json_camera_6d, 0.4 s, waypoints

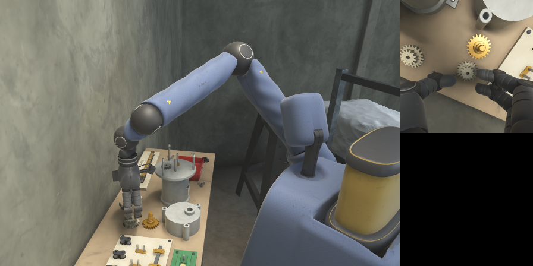R -229 257 1050, -4 92 38, 32 38 -87, 36, tips 0 -30 159, 15 29 161, -15 28 160. Base. Camera 695, 4 -92 -38
{"arm": {"position": [-0.229, 0.257, 1.050], "rotation": [0.947, -0.092, 0.308, 0.319, 0.375, -0.870], "gripper": 0.036, "thumb": [0.000, -0.030, 0.159], "index": [0.015, 0.029, 0.161], "middle": [-0.015, 0.028, 0.160]}, "base": [0.000, 0.000, 0.000]}

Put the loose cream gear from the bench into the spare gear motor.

{"arm": {"position": [-0.231, 0.287, 1.061], "rotation": [0.950, -0.090, 0.300, 0.311, 0.375, -0.873], "gripper": 0.037, "thumb": [0.000, -0.031, 0.159], "index": [0.015, 0.029, 0.160], "middle": [-0.015, 0.029, 0.160]}, "base": [0.000, 0.000, 0.000]}
